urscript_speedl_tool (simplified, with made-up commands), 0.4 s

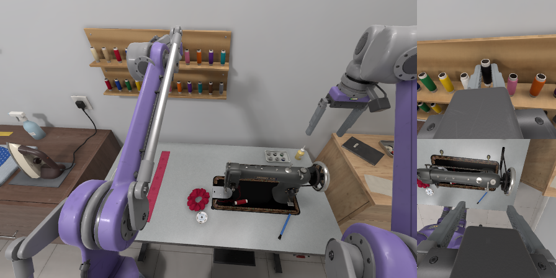R 348 363 381, 0 100 0, 100 0 -7, 80. L -134 240 733, -7 24 97, 100 0 7, 17. Camera 795, 0 72 70, 100 0 0

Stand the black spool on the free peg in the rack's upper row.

right: speedl(in_tool([0.000, 0.000, 0.000, 0.00, 0.00, 0.00]), a=5)
right: rq_move(0)
left: speedl(in_tool([-0.059, 0.001, 0.015, 0.00, 0.00, 0.00]), a=5)
left: rq_move(255)
